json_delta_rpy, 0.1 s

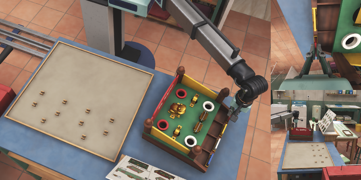R 709 -558 87, -1 0 -100, -99 15 1, 4. Base. Camera 468 -1203 1147, -16 48 -86, 93 37 4

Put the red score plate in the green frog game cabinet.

{"arm": {"position": {"x": -0.3, "y": -0.2, "z": -2.6}, "grip": 0.00}}
